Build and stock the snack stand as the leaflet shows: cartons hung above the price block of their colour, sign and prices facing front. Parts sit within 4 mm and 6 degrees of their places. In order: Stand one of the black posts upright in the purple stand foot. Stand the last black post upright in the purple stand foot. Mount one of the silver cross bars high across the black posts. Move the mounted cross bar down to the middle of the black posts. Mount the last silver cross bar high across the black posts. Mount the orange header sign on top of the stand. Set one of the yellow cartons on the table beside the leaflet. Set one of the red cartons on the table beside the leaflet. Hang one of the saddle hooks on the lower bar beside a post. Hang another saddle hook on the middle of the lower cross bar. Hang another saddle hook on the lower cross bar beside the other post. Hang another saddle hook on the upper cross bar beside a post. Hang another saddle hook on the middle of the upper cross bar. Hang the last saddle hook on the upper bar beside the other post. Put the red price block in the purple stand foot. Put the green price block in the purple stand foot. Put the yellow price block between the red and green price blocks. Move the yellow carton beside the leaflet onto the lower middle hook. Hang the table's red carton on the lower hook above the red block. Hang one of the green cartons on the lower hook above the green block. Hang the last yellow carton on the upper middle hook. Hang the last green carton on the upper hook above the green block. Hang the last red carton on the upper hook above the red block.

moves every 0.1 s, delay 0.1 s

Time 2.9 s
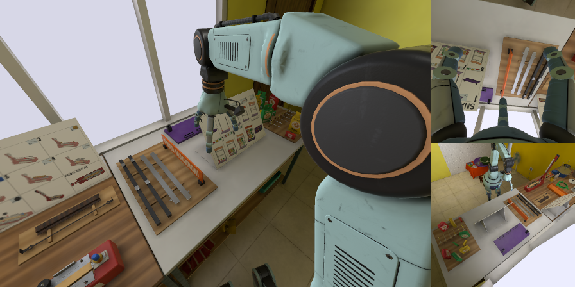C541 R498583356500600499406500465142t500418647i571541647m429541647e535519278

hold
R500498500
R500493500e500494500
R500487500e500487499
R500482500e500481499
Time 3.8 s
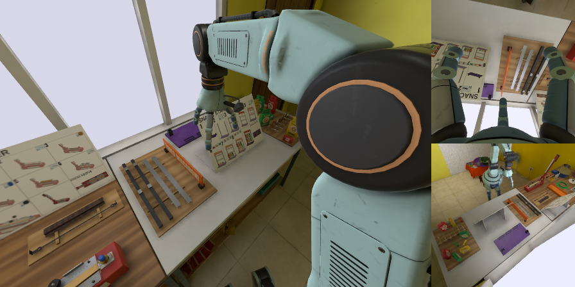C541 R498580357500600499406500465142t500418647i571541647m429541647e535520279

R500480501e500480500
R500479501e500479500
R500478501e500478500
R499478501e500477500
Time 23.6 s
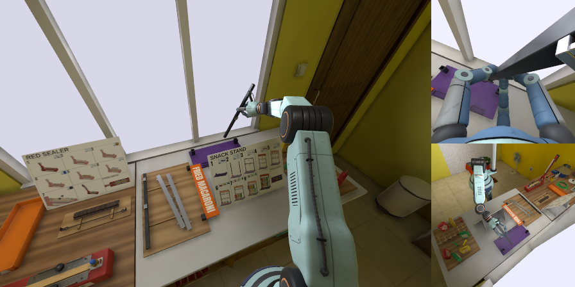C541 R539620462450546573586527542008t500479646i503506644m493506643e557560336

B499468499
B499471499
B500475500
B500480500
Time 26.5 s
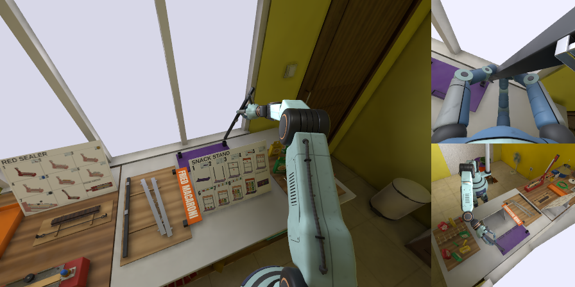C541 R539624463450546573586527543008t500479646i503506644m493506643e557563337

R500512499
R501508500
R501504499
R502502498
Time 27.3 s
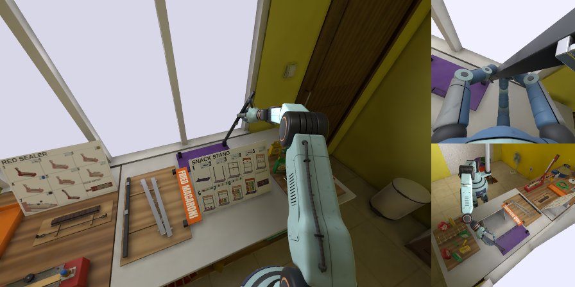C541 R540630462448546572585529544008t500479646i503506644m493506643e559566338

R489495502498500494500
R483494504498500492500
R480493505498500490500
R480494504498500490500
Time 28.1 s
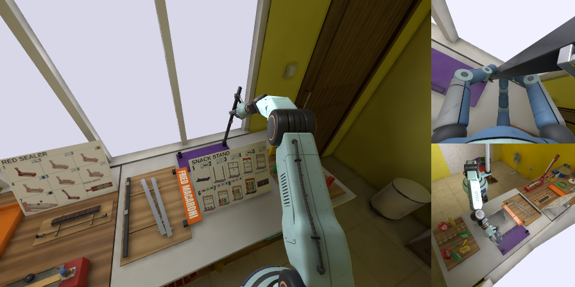C541 R528627465459560569590512543008t500479646i503506644m493506643e549564338

R485501504498500494500
R485502504499500494500
R487502503499500495500
R490502502499500497500
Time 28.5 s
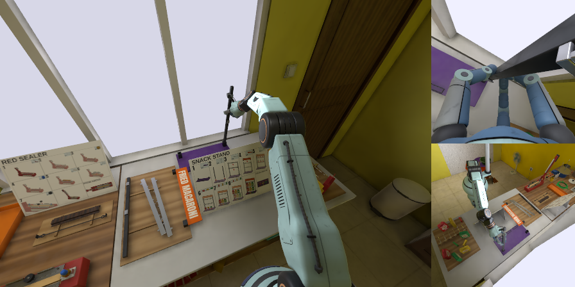C541 R521628466465566567590504543008t500479646i503506644m493506643e544567340

R495501501500500498500
hold
hold
R500500500i487485488
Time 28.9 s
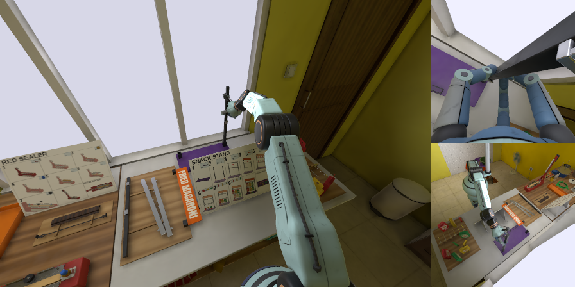C541 R519628467468567567590501543008t500479646i503506644m493506643e542569340

hold
R499505500
R499510500
R500512500
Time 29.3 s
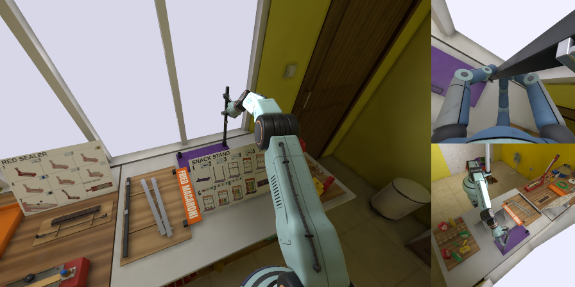C541 R518629467468567567590501543008t500479646i503505644m493506643e542569340

R500511500
R500509500
R500506500
R499502502499500500500
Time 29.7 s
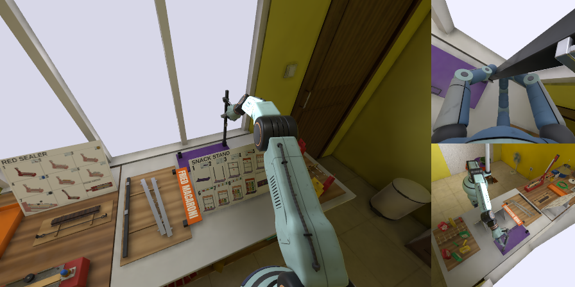C541 R518634467468567566590501543008t500479646i503505644m493506643e542571341

R498500504498500500500
hold
hold
hold
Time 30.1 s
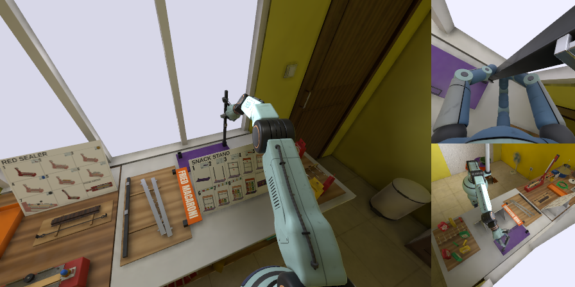C541 R518635468468569565590502543008t500479646i504505644m493506643e541575342

Rt500509497i493492495m506496497
Rt500499500i499500500m501500500
Rt500498500i502501500m498501500
Rt500497500i503502500m497502500
Rt500492499i513507500m490505501
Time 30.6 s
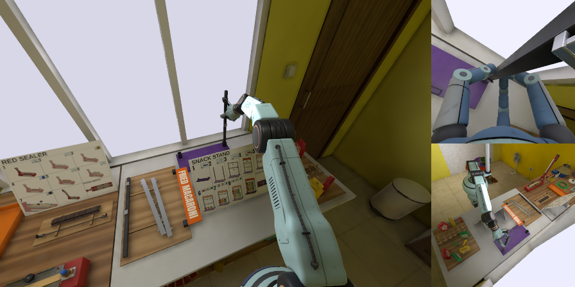C541 R518635468468568565590502543013t500476647i505507645m491507643e541574342

Rt500491499i518508501m489506502
Rt500496499i515506501m490505502
Rt500503500i509502501m493503502
hold
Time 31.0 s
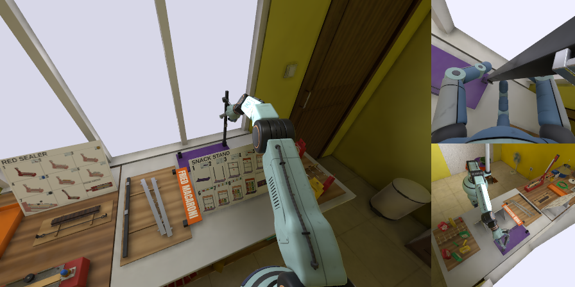C541 R518635468468568565590502543037t500469646i521514646m480512645e541575342

hold
hold
hold
R501499499
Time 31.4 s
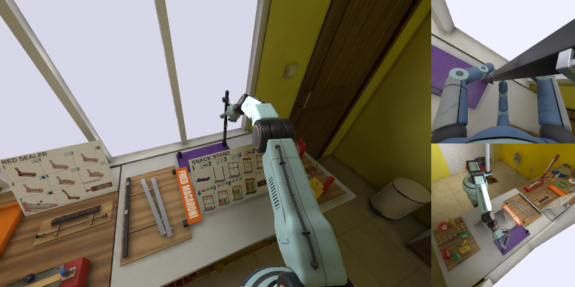C541 R518635468468568565590502543037t500473646i523513646m478513646e541575342

R502496497
R504491491499500499500
R507485483
R504488472495500500500
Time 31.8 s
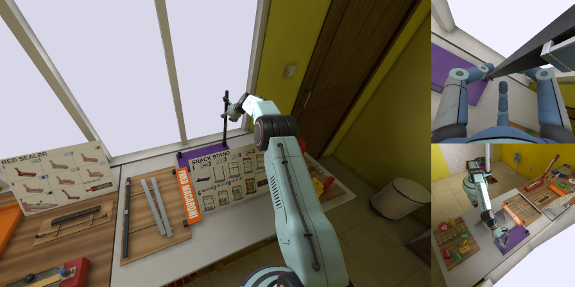C541 R519632466468569565590501543037t500473646i523513646m478513646e542571341

R496499462489499500500
R484513457484498500500
R473524457481497500500
R466530460481497500500
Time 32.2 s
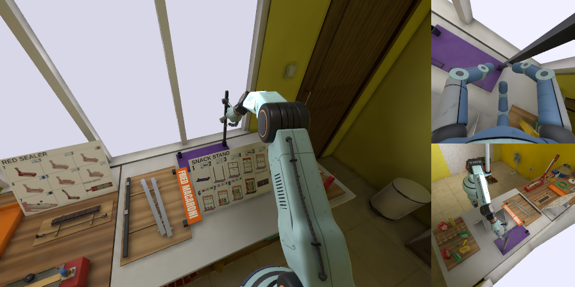C541 R515634449467579552590509544037t500473646i523513646m478513646e541557335

R463531462481497499500
R461529463482498498500
R459527463483499498500
R458526462483499497500
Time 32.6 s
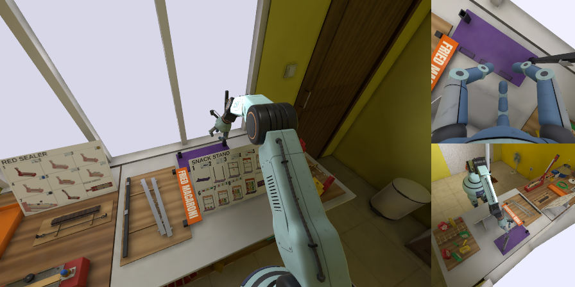C541 R499647432467590529588519543037t500473646i523513646m478513646e534558334

R459525463484499497500
R459524462485499496500
R458522461486500495500
R458521460487500494500
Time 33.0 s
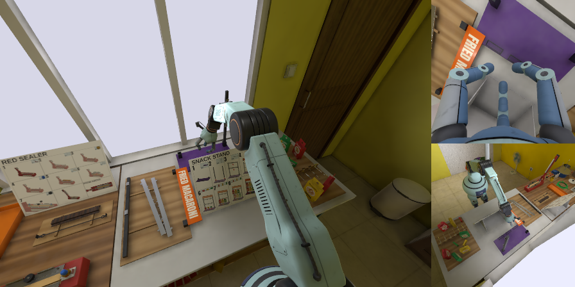C541 R481657415472596507589523539037t500473646i523513646m478513646e523562334

R459520459488500493500
R459520458488500493500
R460519457489500492500
R462519455490499491500
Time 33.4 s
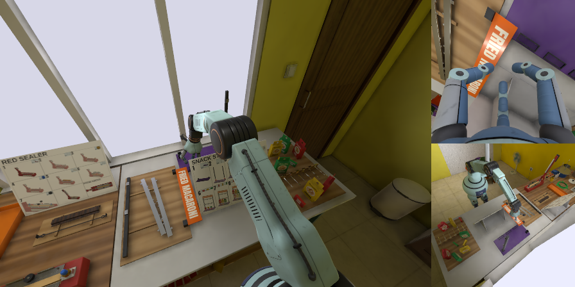C541 R464666396482598490592520534037t500473646i523513646m478513646e511567332

R464519453491499489500
R467520451492499488500
R470520450492498487500
R478518458494498488500
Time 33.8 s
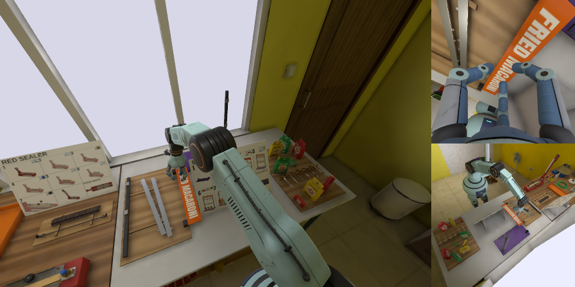C541 R450675375499597478594509534037t500473646i523513646m478513646e497574327

R487512472496498491500
R494506486498499495500
hold
R500500499
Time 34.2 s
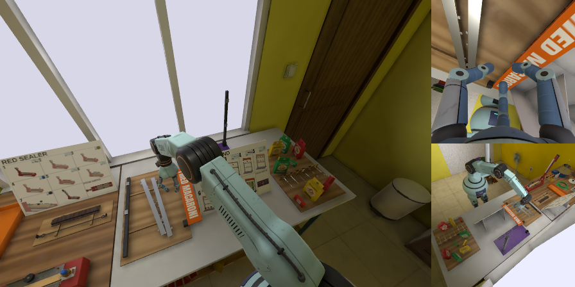C541 R445679365511596473593500536037t500473646i523513646m478513646e489579323

hold
R500500500
B500501500
B500505500
B500510500
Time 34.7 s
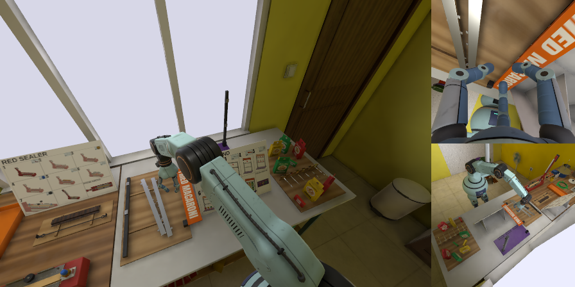C541 R445679365511596473593500536037t500473646i523513646m478513646e488580323

B500515500
B500519500
B500523500
B500527499
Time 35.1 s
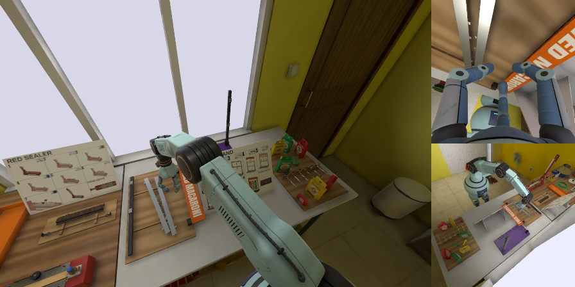C541 R445679365511596473593500536037t500473646i523513646m478513646e488580323

B500530499
B500533500
B501534500
B501536499
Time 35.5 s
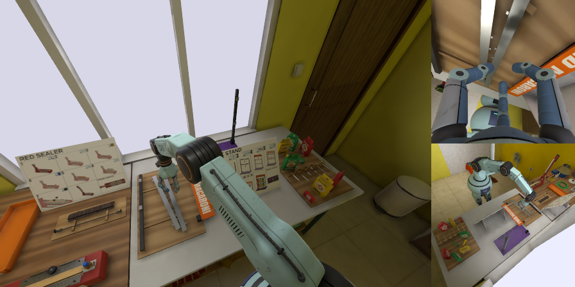C541 R445679365511596473593500536037t500473646i523513646m478513646e489580323

B500537499
B500537500
B500536500
B500535500
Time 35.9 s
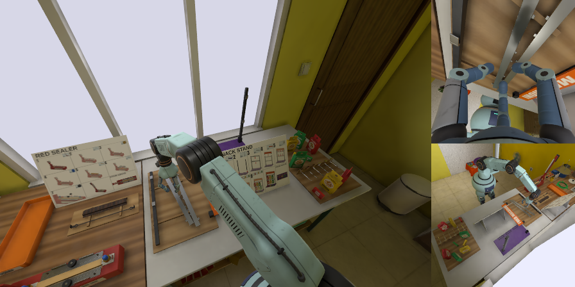C541 R445679365511596473593500536037t500473646i523513646m478513646e489580323

B500534499
B500531499
B500527500
B500523500
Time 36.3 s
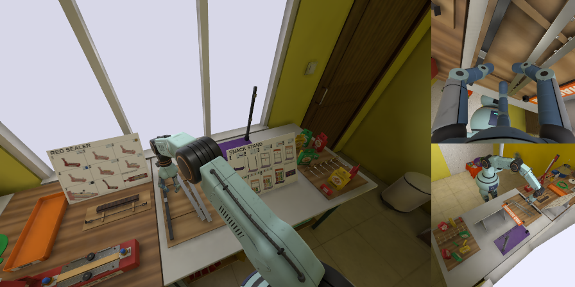C541 R445679365511596473593500536037t500473646i523513646m478513646e489579323

B500520500
B500516500
B500510500
B500505500
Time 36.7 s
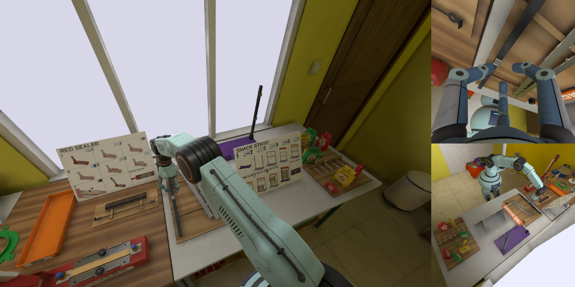C541 R445679365511596473593500536037t500473646i523513646m478513646e489579323

hold
hold
hold
hold
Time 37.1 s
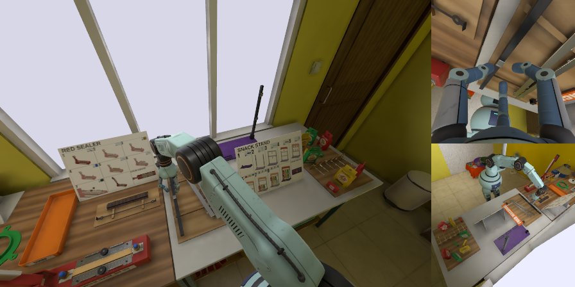C541 R445679365511596473593500536037t500473646i523513646m478513646e488580323

R501501501
R501502502
R501509502
R501516501
R501516500
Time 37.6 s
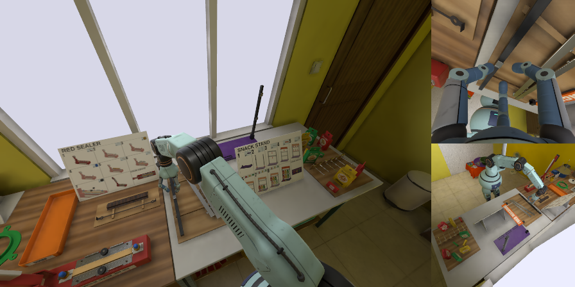C541 R445681365511596473593500536037t500473646i523513646m478513646e488581323

R500510500
R500504500
hold
hold
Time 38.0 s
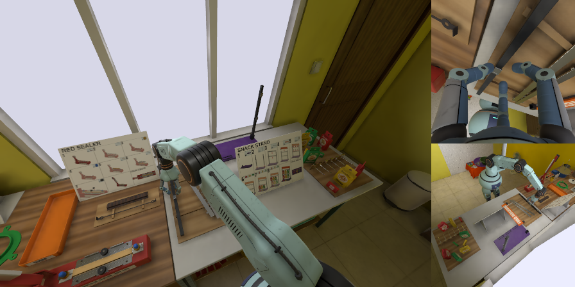C541 R445685365511596473593500536037t500473646i523513646m478513646e488584324

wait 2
R500502500
R500505500
R500510500
R500513499
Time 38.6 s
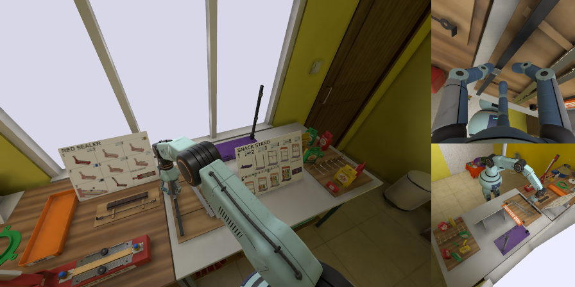C541 R445686365511596473593500536037t500473646i523513646m478513646e488585324

R499515499500499500500
R499515499
R500511500
R500506500
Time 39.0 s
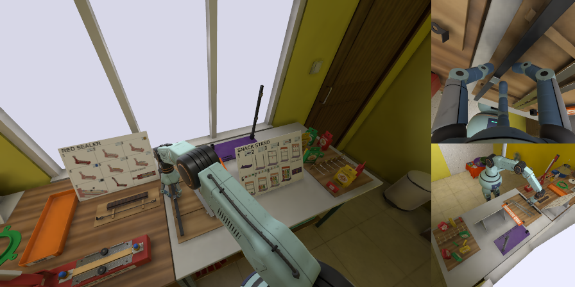C541 R445693365511596473593500537037t500473646i523513646m478513646e487589325

hold
hold
hold
Rt500504500i497498500m504498500
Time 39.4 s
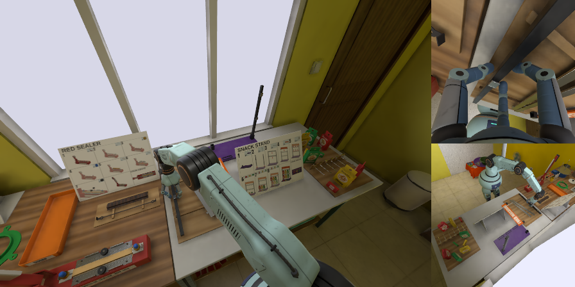C541 R445694365511596473593500537037t500473646i523513646m478513646e487590325

hold
Rt500504500i496498500m504498500
Rt500504500i496498500m504498500
Rt500504500m504498500
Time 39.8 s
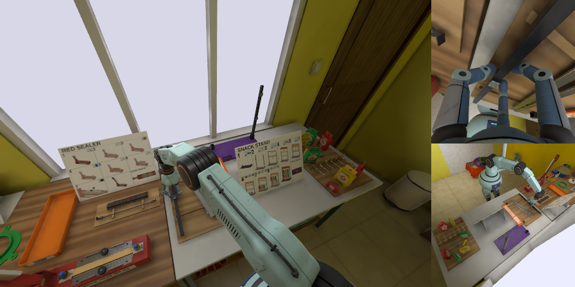C541 R445694365511596473593500537029t500477646i520511646m481511646e487590325

Rt500504500i496498500m504498500
Rt500499500i496498500m504497500
Rm504497500
Ri496497500m499500500
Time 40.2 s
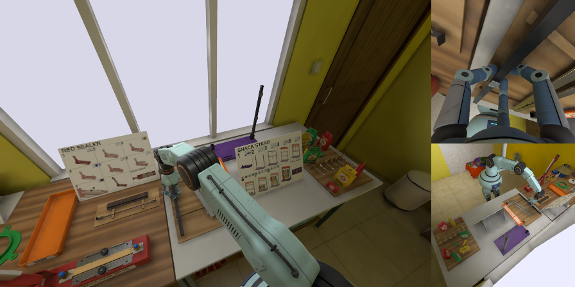C541 R445694365511596473593500537022t500479647i516510647m485509647e487590325

Ri496497500
Ri496497500
Ri495497500m499500500
Ri495497500
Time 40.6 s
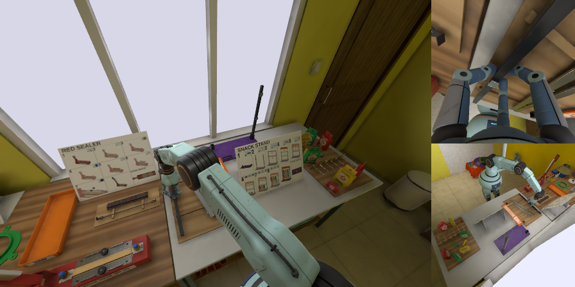C541 R445694365511596473593500537021t500478647i513508647m484509647e487590325

Ri495496499
Ri494495499
Ri494495499
Ri497497498m502499499
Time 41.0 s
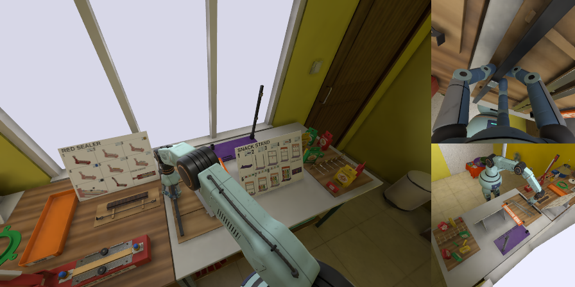C541 R445694365511596473593500537018t500477647i508506648m484509647e487590325

Rt500506498i494495495m507496497
Rt500511496i490492492m512493494
Rt500513494i488491491m512493493
Rt500512495i491491493m508495496
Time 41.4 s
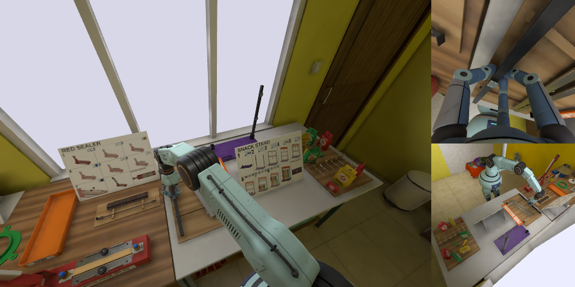C541 R445694365511596473593500537010t500478647i504505646m491506644e487590325

Rt500512495i491490494m506495497
Rm505495497
Ri492489494
hold
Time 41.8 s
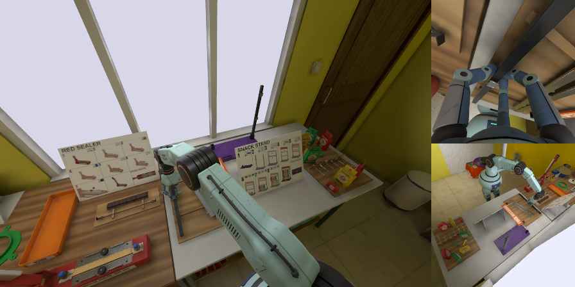C541 R445694365511596473593500537010t500478646i504505646m491506644e487590325

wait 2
Ri493488493m505494496
R500498500
R500494500
R500489500
R500483500i494488494
